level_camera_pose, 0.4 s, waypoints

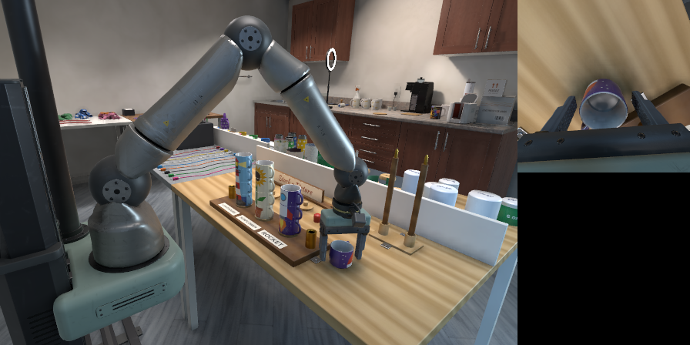R 217 429 639, 0 100 0, -100 0 -10, 84. Base. Camera 455, 0 31 95, 100 -1 0
R554607410500600500400500490084 B500500500

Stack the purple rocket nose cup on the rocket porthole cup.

R554607409500600500400500490029
